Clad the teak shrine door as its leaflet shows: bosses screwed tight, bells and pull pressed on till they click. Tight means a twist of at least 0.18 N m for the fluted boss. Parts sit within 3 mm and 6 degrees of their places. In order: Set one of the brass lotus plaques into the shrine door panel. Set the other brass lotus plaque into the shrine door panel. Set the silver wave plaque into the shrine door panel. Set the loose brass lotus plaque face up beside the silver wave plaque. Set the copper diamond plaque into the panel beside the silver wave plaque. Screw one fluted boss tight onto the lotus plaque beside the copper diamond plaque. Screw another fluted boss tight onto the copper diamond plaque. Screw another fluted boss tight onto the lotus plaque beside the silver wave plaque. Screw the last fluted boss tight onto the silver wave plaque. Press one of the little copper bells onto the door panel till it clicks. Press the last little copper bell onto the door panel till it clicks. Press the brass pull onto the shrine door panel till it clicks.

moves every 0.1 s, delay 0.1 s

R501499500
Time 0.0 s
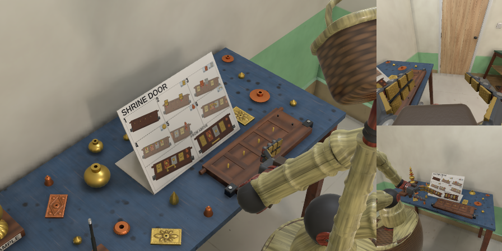C543 R584790540558526577581494441132e613699465

B503496500
B512487500
B523475500
B532466500
B536462500
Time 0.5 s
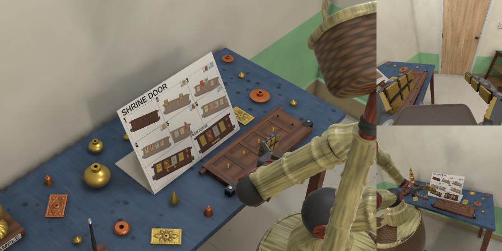C543 R582789548558525577581494441132e612699472

B534464500
B527471500
B516482499
hold
hold
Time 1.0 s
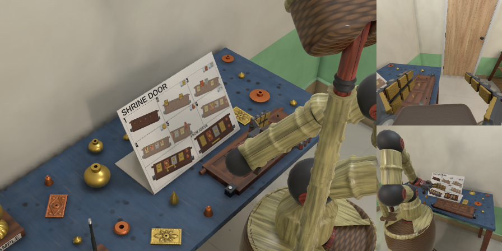C543 R578790570558526577580494441132e608699493

R500498497
hold
hold
hold
hold
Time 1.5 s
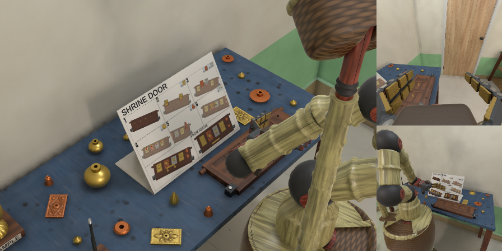C543 R578790568558526577580494441132e608699493

hold
R489501499498495502460
R476503499496490504460
R461505499490484505460
R450507499484478503500
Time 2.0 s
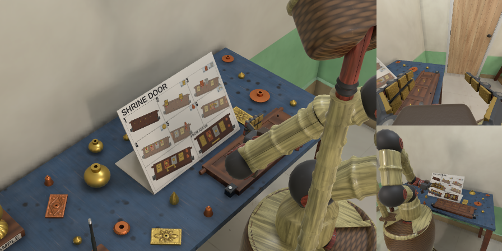C543 R571791568550531581586495449132e609698494

R443508498480475502500
R442508496479474500460
R442508494478474498460
R442508490478473496460
R444507484479472495463
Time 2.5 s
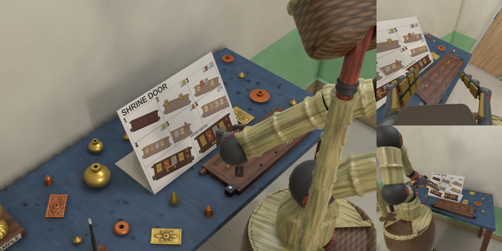C543 R542795566515560579598482495104e614694495

R447506477480472494500
R452505468480472494500
R457505461481471493500
R462507456481471492500
R465509454482471491500
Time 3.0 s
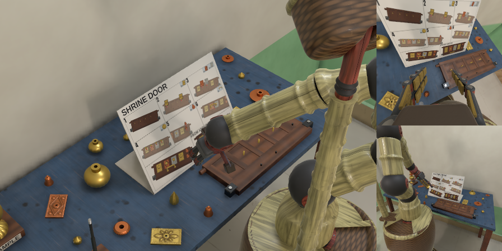C543 R514799548489585551581477555072e607684496

R466510453482470490500
R466512453482469489500
R467514455483470489500
R468515456484470489500
R471516460485473490500
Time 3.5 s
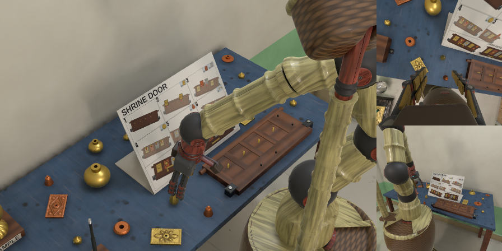C543 R498806526489597522541485590072e592678500

R476515466487476491500
R482515474490481493500
R488513481492485495500
R494512490494491497500
R499510496497495499500
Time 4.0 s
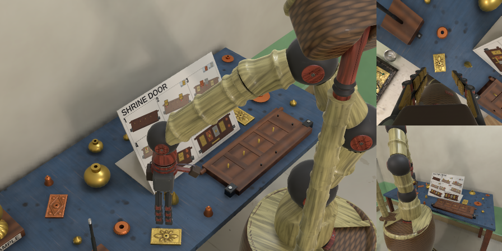C543 R487814512499600502505498600072e568678502

R501507500
R502504500499500500500
hold
hold
hold
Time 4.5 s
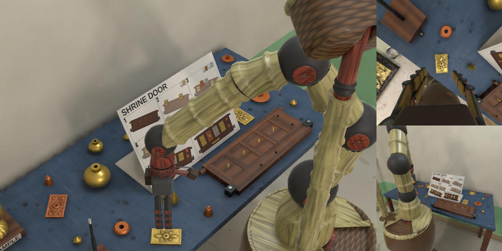C543 R487817511500600500503500600072e564680503

hold
hold
hold
R503497501
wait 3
Re499503500
R501503500e499507500
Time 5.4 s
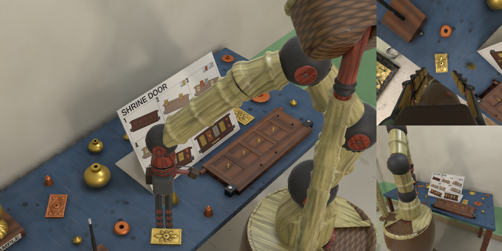C543 R487816511500600500503500600072e565679503

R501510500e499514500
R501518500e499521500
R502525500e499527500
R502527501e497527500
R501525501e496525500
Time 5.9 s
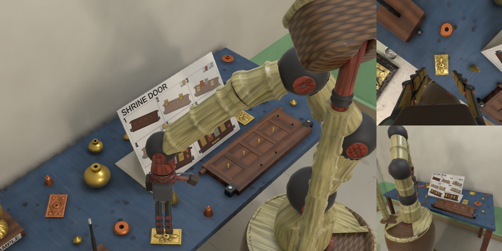C543 R487824511501600500503500600072e565688503

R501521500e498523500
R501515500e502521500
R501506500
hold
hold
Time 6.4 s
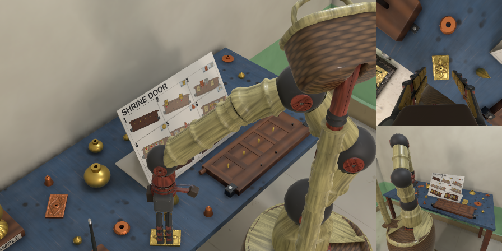C543 R487835511500600500503500600072e566699503

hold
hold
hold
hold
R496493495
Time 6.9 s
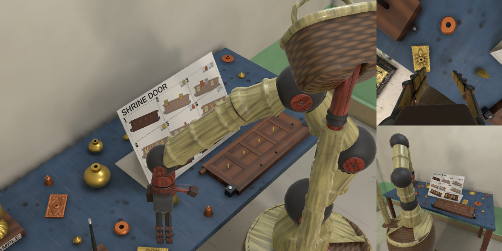C543 R487835511500600500503500600072e565698503

R489487488
R482487481501501500500
R480493478
R483502482500501501500
R489508488499501501500
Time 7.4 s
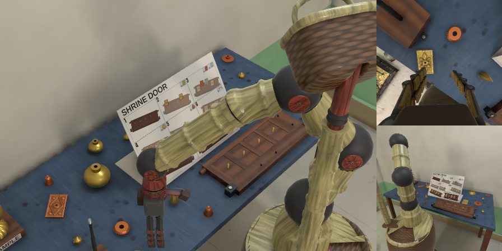C543 R480831504500600501504499600072e562698501

R496510495
R500509499
R502506500
R502503500
hold
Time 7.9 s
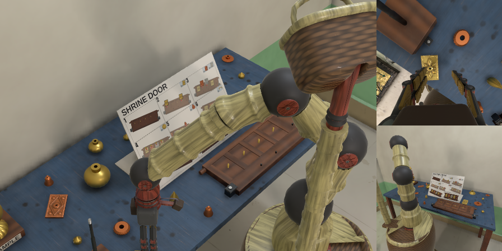C543 R477836501500600500505500600072e557700501

hold
hold
R499489495
R497482488
R495485482
R496496482
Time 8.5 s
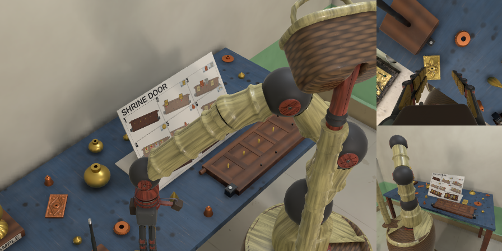C543 R476832499500600500505500600072e558699500

R498505488
R500509496
R501507500
R501503500
R501500500
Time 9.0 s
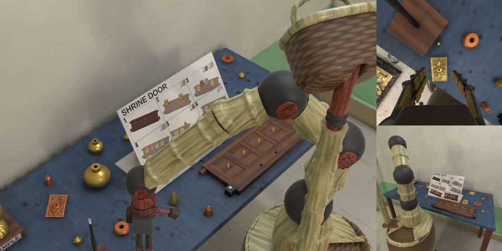C543 R474834494500600500505500600072e555700499

hold
hold
R500506501500501500500
R499514502
R499520502
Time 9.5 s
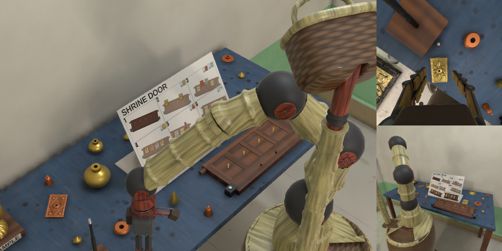C543 R474838494500600500506500600072e552701499

R499520501
R502517500
R502512500500500501476
R501506501
R501504501500500500500
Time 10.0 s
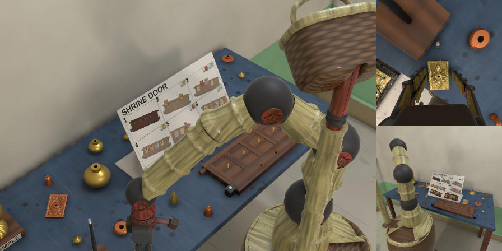C543 R474846494499600500506500600072e548704498

hold
R501505500
hold
hold
hold
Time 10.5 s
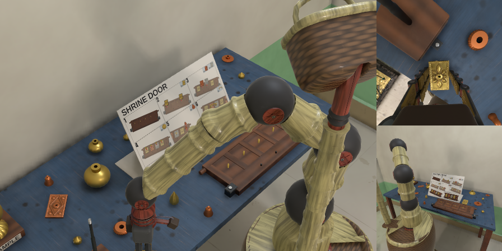C543 R473845494499600500506500600055e548704498

R504496501500501499500
R507485504500502500500
R516474515499506505490
R527469527499509511500
R534473537500510517500
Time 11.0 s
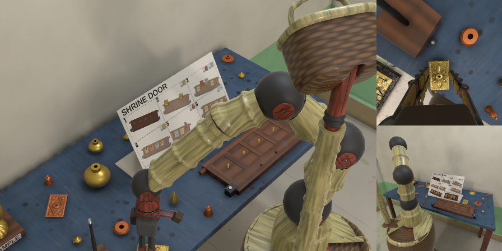C543 R479838500492600499513502599055e562699501

R534479541502510521500
R532485543504510522500
R532489545505511520500
R532492546505511510500
R533493547504511500500
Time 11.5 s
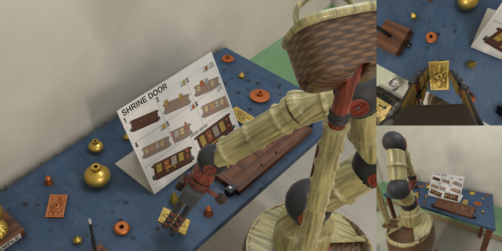C543 R495831520460591507528505596055e595698499

R532494547502511494500
R533496548502512493500
R533495548501512492500
R534496548500511491500
R534497548498511489500
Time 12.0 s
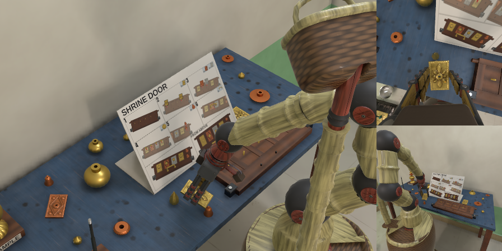C543 R512829543471594515547500588055e601698491

R534498548496511487500
R533499547492511486500
R532499546490510487500
R530500541491509489500
R526502535494508491500
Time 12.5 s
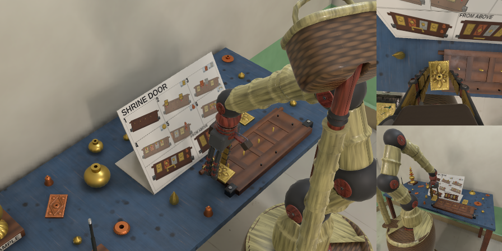C543 R530829569495600504563500577055e583695502

R521503527496506494500
R515504521498505497500
R509506513
R504507506
R501506501
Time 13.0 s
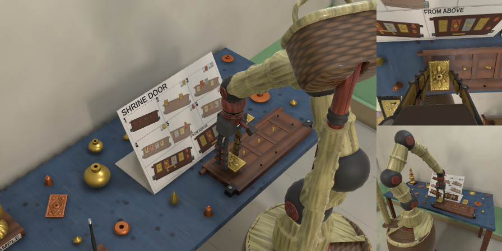C543 R537831578500600500569500573055e578695510

R500503500
R501501499
R501500499
hold
hold
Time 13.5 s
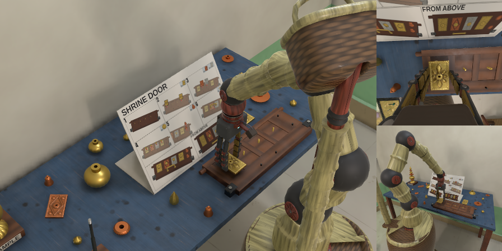C543 R537833578500600500569500573055e577696512

R501499500
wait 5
R500498499
hold
R500499499
hold
hold
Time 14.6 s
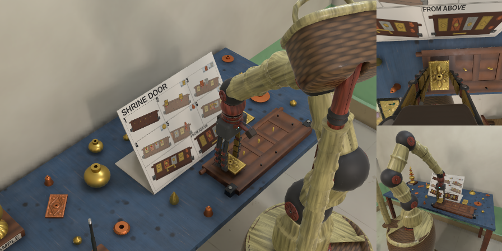C543 R537833578500600500569500573055e577696512

R500499501499500501500
R499500503
R499501504499500501500
R499501503499500501500
R500501502498500501500
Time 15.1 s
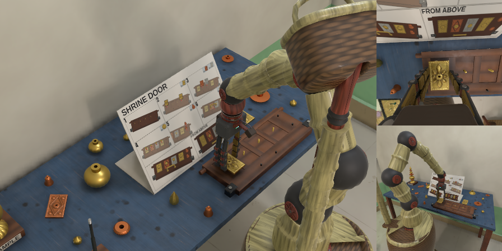C543 R536834580499600499569502573055e576696514

R501502500
R501505499498500500500
R501508499498500501500
R501508499
R500509499
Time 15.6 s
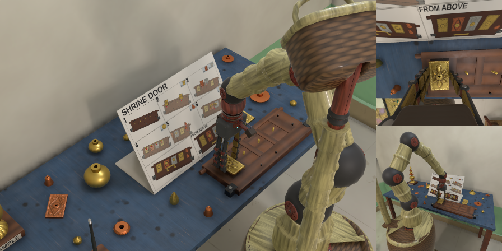C543 R536836580498600495569505573055e574697517

R500510499
R500511500
R500511502
R500511503500500500500
R500511503503500500500
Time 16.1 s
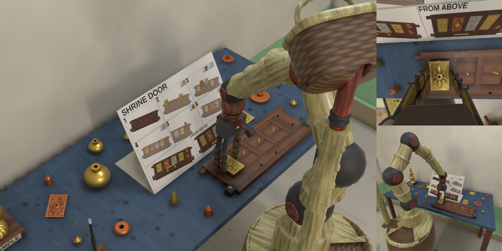C543 R536836580498600495569505573055e574697518

R500511501505499499500
R501505498505499499500
R502501496
hold
hold
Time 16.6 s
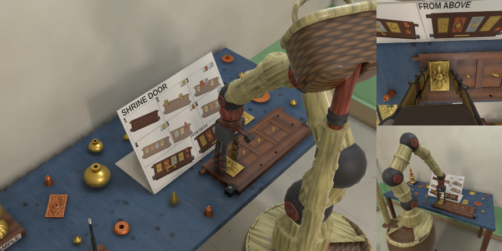C543 R536840580499600501568500573055e574698516

hold
R501498498498501501500
R501497497496501501500
R502498497495501501500
R502499497496500500500
R502500497497500500500
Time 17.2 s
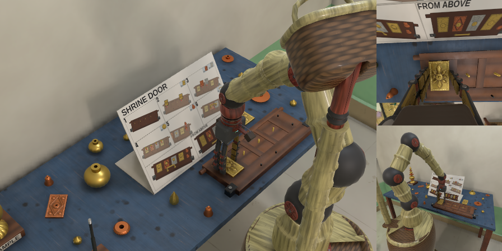C543 R536839580498600497568503573055e574698518

R502501498
R502501499
R502502501499500500500
R502502500502500499500
R502502499504500499500
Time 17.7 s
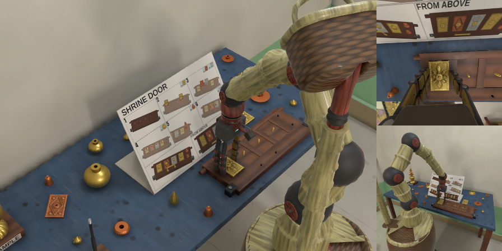C543 R536839580498600496569504573055e573698518

R501503498503500499500
R502503497501500500500
R502502497500500500500
R502502498
hold
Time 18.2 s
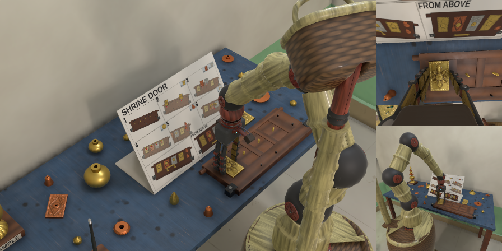C543 R536840580499600502568499573055e574698516

hold
R501499498497500501500
R501497498495500501500
R501498498495500501500
R502500498497500501500
Re494497510
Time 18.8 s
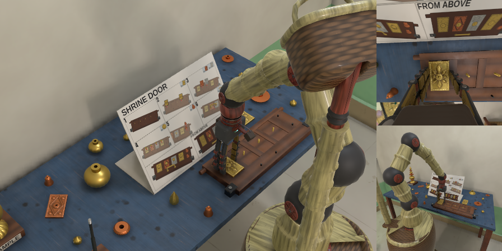C543 R536839580498600497568504573055e573698518

R502501499498500500500
R501502500
R501502502499500500500
R501503501502500500500
R501503500504500500500
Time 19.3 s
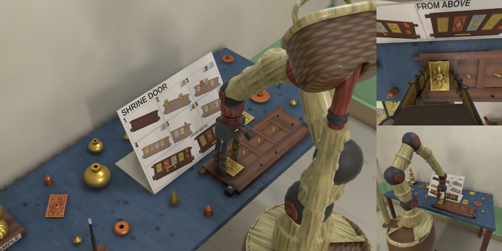C543 R536839580498600496568504573055e573697520

R501503499504500499500
R501503498
hold
hold
R502500499498500501500
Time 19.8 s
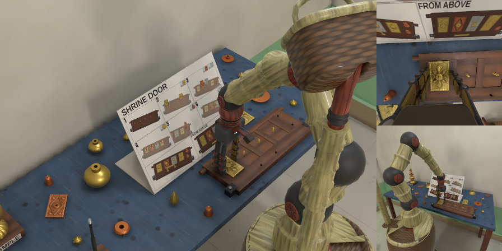C543 R535840580500600501568499573055e573697517

R502498499496500502500
R502498499495500502500
R501500498496500501500
R501501498
R501502499
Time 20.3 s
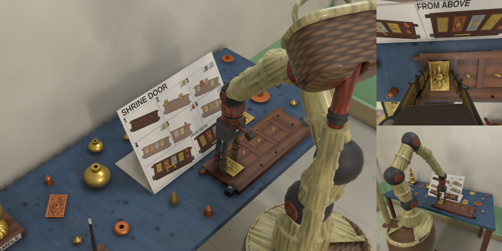C543 R536839580497600496568504573055e573697519

R501502501
R501503502
R501503502501500499500
R501503501504500499500
R501504499
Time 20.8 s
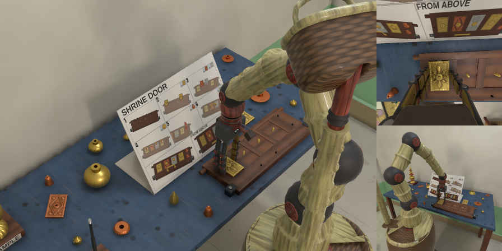C543 R536839580499600498569502573055e573697519

R501503498502500501500
hold
hold
R501501499
R501500499499500500510
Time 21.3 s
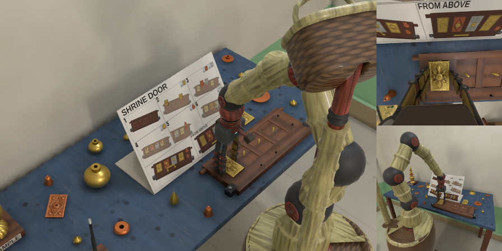C543 R535840580499600501569499573055e573697517

R501499499499500500509
hold
hold
hold
hold
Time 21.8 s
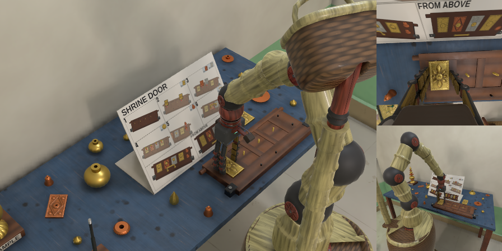C543 R536840580500600501568500573059e573697517

hold
hold
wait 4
R503490501500502501540
R506480505501506501540
R516474516506515503540
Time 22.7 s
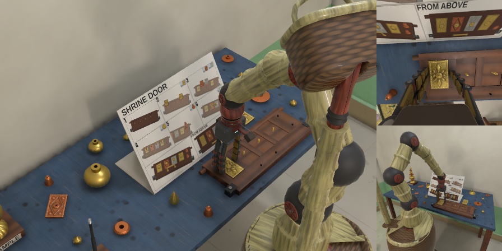C543 R536837581499600501570500571064e574697517

R525474528511523506540
R530476537517527510540
R531479541520529512536
R530482543520529512500
R529485545517528510500
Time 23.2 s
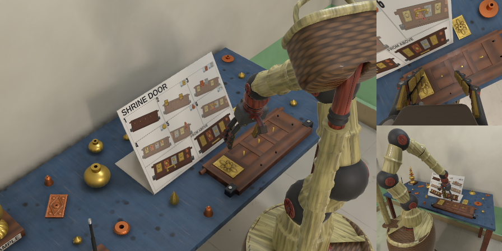C543 R551825599488594532595502530095e583695501

R527489547510528509500
R525492549504527508500
R524496551500527508500
R522498551498527508500
R517501550491527507500
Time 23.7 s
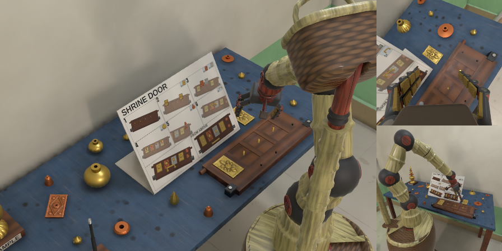C543 R562821622492590543598515487106e582695510

R510503549484527506500
R498506544479525504500
R487509536478523502500
R478511523481520501500
R472512509485518500500
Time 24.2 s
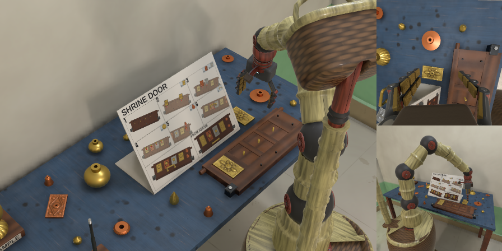C543 R562824645498599514580509440106e577702544

R473511499490513499500
R479511496495506499500
R488511497498501500500
R496510497
R499507499
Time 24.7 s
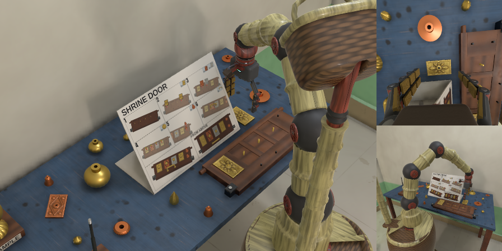C543 R552831646501600500570499428106e570709559

R500503499
R500501499
hold
hold
R501500499
R502509499500498500500
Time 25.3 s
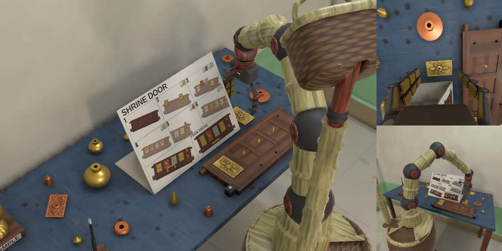C543 R552834646500600500570500429106e570710560

R502519500500497500500
R502523500
R501520499501500501476
R501513498501500501500
R501506498
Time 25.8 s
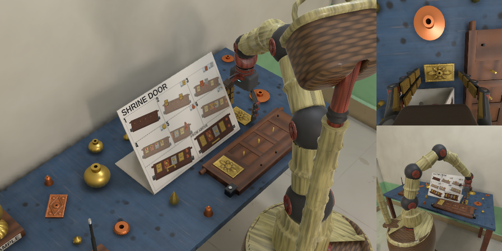C543 R552843646500600500572500430106e570714564

Re498508502
R500500499
hold
R500498499
hold
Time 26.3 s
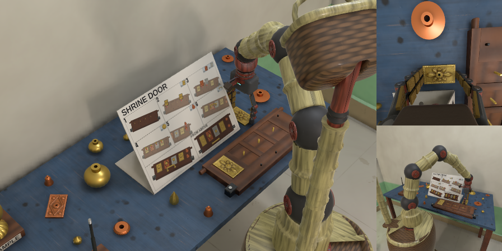C543 R552845646500600500572500430090e570715564

hold
hold
R500498499500500500490
hold
hold
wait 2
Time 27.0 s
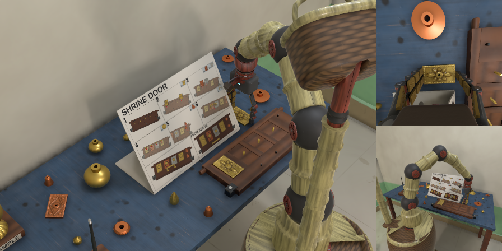C543 R552845646500600500572500430089e570715564

R500497498
hold
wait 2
R502489500
R505479501
R517473499
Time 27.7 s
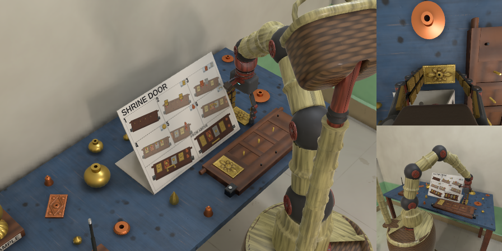C543 R552844646500600500572500430089e570715563

R529474493
R533475481
R531475469
R527478462500499499500
R525482462
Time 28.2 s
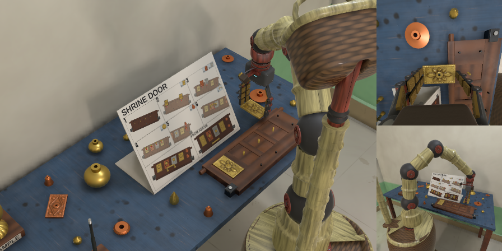C543 R565831640499600501572501430089e577706552

R524488467
R521495473
R516503481
R510509488
R505511493
